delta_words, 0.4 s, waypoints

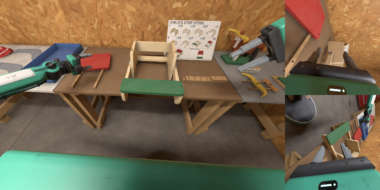R 339 208 323, -66 74 10, -70 -66 28, 55. L -336 376 586, 55 25 80, 34 -94 7, 76. Base. Camera 537, 0 77 63, 100 0 0

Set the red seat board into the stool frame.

R right 0 L left 65 down 47 away 7 tipnear 2 ccw 27 tipright 12 close 3 B500500500
